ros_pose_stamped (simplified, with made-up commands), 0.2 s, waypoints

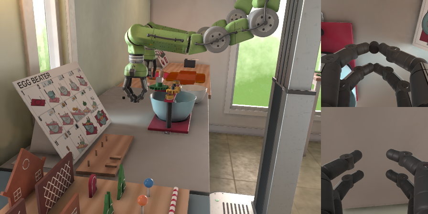R 590 -249 951, 0 0 -100, 12 99 0, 35, tips 18 -26 146, 18 26 147, -18 26 147, -18 -26 147. L 557 216 947, 1 0 -100, 100 1 1, 10, tips 18 12 146, 18 -14 146, -18 -7 146, -18 4 146. Base. Camera 289 1304 1269, 14 -94 -31, -99 -16 3
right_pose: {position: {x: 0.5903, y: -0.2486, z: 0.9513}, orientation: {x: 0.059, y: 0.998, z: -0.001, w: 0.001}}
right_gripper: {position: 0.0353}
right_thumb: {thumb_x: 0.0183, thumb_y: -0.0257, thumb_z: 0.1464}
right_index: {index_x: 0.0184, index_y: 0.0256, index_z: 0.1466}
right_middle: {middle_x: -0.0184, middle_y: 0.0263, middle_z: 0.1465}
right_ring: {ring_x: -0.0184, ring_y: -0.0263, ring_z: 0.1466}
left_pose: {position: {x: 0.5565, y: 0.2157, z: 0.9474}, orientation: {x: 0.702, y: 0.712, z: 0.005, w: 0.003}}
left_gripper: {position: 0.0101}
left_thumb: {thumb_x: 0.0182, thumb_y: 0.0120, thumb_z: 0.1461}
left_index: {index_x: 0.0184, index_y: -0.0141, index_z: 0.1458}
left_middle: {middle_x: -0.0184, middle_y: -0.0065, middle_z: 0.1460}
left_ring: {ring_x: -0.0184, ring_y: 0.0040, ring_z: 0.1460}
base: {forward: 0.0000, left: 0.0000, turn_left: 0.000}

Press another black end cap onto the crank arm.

right_pose: {position: {x: 0.5902, y: -0.2482, z: 0.9515}, orientation: {x: 0.059, y: 0.998, z: -0.001, w: 0.003}}
right_gripper: {position: 0.0358}
right_thumb: {thumb_x: 0.0183, thumb_y: -0.0266, thumb_z: 0.1461}
right_index: {index_x: 0.0184, index_y: 0.0252, index_z: 0.1466}
right_middle: {middle_x: -0.0184, middle_y: 0.0258, middle_z: 0.1465}
right_ring: {ring_x: -0.0184, ring_y: -0.0260, ring_z: 0.1466}
left_pose: {position: {x: 0.5426, y: 0.1734, z: 0.9915}, orientation: {x: 0.703, y: 0.711, z: 0.001, w: 0.001}}
left_gripper: {position: 0.0000}
left_thumb: {thumb_x: 0.0183, thumb_y: -0.0008, thumb_z: 0.1403}
left_index: {index_x: 0.0184, index_y: 0.0040, index_z: 0.1383}
left_middle: {middle_x: -0.0184, middle_y: 0.0116, middle_z: 0.1365}
left_ring: {ring_x: -0.0184, ring_y: -0.0145, ring_z: 0.1357}
base: {forward: 0.0006, left: 0.0004, turn_left: 0.000}
